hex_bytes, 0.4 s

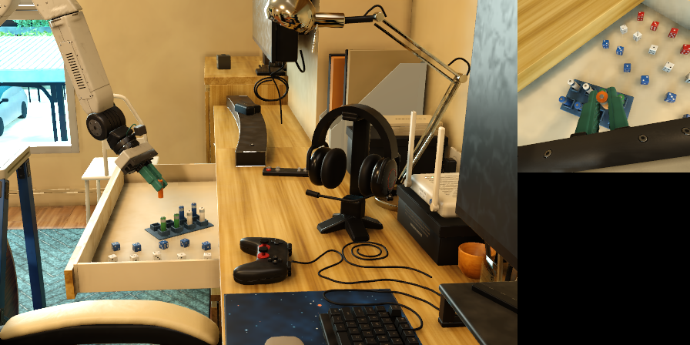R -261 517 1535, 66 69 -29, -40 0 -91, 13. Camera 651, 0 30 95, 100 0 0

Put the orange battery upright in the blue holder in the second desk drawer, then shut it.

63180A85D800800800FFF
